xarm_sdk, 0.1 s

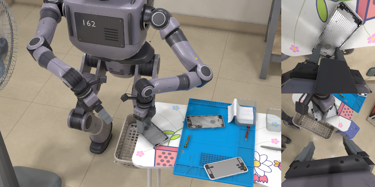R 494 136 146, -11 49 -86, 73 63 26, 94. L 389 268 18, 0 -1 -100, 96 -26 1, 48. Camera 1627 639 1293, -73 -23 -65, -28 96 -2
right.set_servo_cartesian([493.9, 136.0, 146.1, 163.0, -25.3, 138.0])
right.set_gripper_position(850)
left.set_servo_cartesian([389.0, 267.6, 17.9, 179.6, 0.6, 74.8])
left.set_gripper_position(432)

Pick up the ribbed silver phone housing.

right.set_servo_cartesian([494.1, 136.2, 146.1, 163.0, -25.3, 138.0])
left.set_servo_cartesian([388.4, 266.8, 15.9, 179.6, 0.6, 75.3])
left.set_gripper_position(287)
